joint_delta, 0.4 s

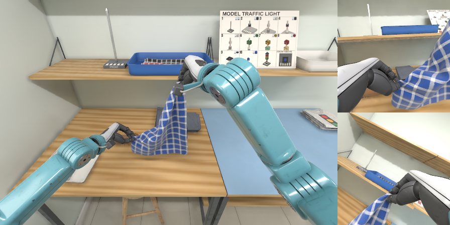R joints 63 12 -37 112 10 -82 48, 588 -39 1242, 58 30 -76, 79 0 61, 0, tips 13 41 125, 20 50 125, 3 49 125. L joints 33 35 -33 102 28 -41 63, 592 152 997, 34 -61 -71, -94 -21 -27, 0, tips 15 -41 123, 21 -54 125, 4 -55 124. Torso joints 359. Base. Head 0 34. Camera 140 0 1433, 83 0 -56, 0 -100 0

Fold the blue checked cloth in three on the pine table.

Rt504518494i500490496m501496497 L481453494458476524512500t501494498i499505498m500499501 B500500500 E501500
